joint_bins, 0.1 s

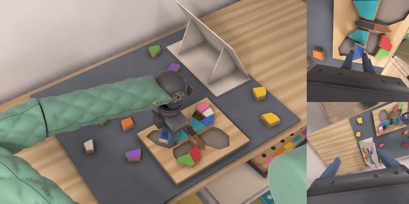R joints -19 131 32 106 129 -86 33, 666 -392 430, 0 0 -100, 0 100 0, 110. L joints 98 31 -102 122 -89 80 6, 596 -3 69, 0 1 -100, -99 -11 0, 27. Torso joints 560. Camera -71 392 1092, 59 -31 -75, -46 -89 0

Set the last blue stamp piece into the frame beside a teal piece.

128 128 128 128 128 128 128 255 128 128 128 128 128 128 128 55 128
